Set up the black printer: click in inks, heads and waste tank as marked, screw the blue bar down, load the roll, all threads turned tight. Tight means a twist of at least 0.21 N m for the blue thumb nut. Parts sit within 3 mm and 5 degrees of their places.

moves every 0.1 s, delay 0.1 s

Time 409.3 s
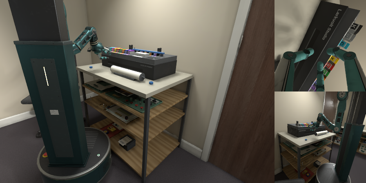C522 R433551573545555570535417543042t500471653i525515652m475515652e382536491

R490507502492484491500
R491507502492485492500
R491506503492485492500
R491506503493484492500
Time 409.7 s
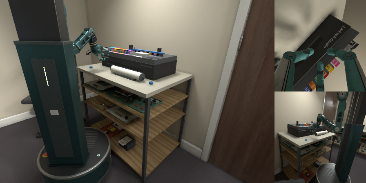C522 R429554575535559573511420559042t500471653i525515652m475515652e383536491

R490506503493484492500
R490506502492484492500
R490505502492484492500
R491505503492484492500
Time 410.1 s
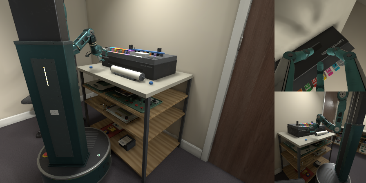C522 R425557576526563573490427567042t500471653i525515652m475515652e383536492

R491505503492484492500
R492505503493485493500
R494503502495490496500
hold
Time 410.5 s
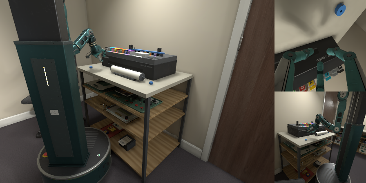C522 R421559577516569570467437570042t500471653i525515652m475515652e384536493

hold
hold
R497502501497494497500
R493504502494487494500
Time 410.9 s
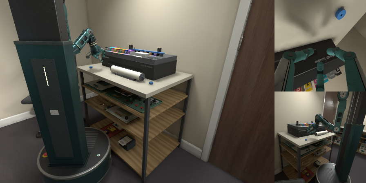C522 R420559577515571569464439570042t500471653i525515652m475515652e384536494

R490505503492484493500
R490504503491484493500
R490504503491484493500
R490504503492483493500
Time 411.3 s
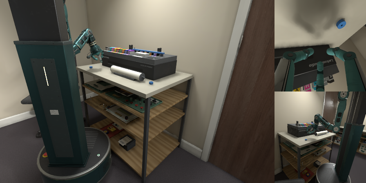C522 R417561578508577563445450567042t500471653i525515652m475515652e385536497

R490504503492483493500
R490503503491484494500
R490503503491484494500
R489503504491484494500
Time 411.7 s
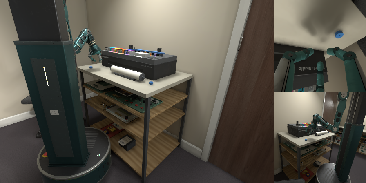C522 R412563579501584554426464557042t500471653i525515652m475515652e385536500

R489503504491484494500
R489503503491484494500
R489503503491483495500
R489503504491483495500
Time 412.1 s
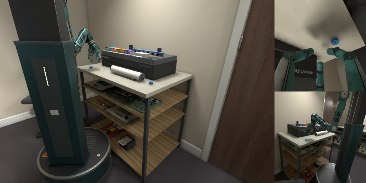C522 R408564580497591542412477542042t500471653i525515652m475515652e385535505

R489503503491484495500
R489502503491484495500
R489502503491483495500
R489502503492483495500
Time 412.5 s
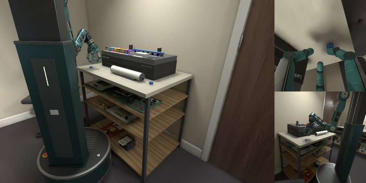C522 R403566581494596528403488522042t500471653i525515652m475515652e385534509

R490502503492484495500
R490502503492485496500
R491502503492486496500
R491501503493487496500
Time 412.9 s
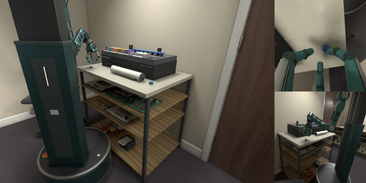C522 R399567582495599515400495500042t500471653i525515652m475515652e383534513

R492501502494488497500
R493501502495488498500
R494502502495489498500
R494504501495491498500
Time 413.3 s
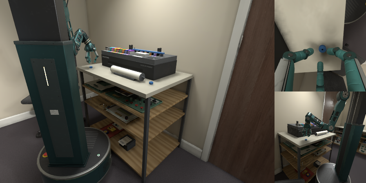C522 R395567583498600505402499481042t500471653i525515652m475515652e382533516

R496508501496494498500
R497511501498496499500
R498512501499497499500
R499510500
